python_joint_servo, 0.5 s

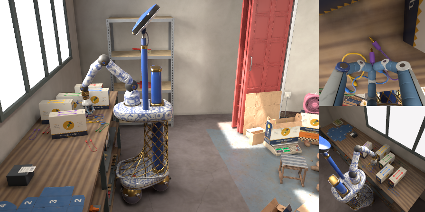R joints -25 37 -27 116 28 39 112, 451 28 43, -8 3 -100, -68 -73 4, 0, tips 0 -7 133, 10 6 133, -5 3 134. Torso joints 572. Base. Camera -38 2438 1039, -6 -93 -36, -100 6 -1
arm.servo_j([-0.438, 0.638, -0.469, 2.023, 0.493, 0.680, 1.952])
arm.gripper.move(0.000)
arm.move_thumb(0.000, -0.007, 0.133)
arm.move_index(0.010, 0.006, 0.133)
arm.move_middle(-0.005, 0.003, 0.134)
torso.move(0.572)
base.move(0.000, 0.000, 0.000)

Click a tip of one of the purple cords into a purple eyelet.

arm.servo_j([-0.456, 0.608, -0.490, 2.020, 0.469, 0.714, 1.972])
arm.move_thumb(0.000, -0.001, 0.128)
arm.move_index(0.001, 0.001, 0.127)
arm.move_middle(0.003, -0.002, 0.126)
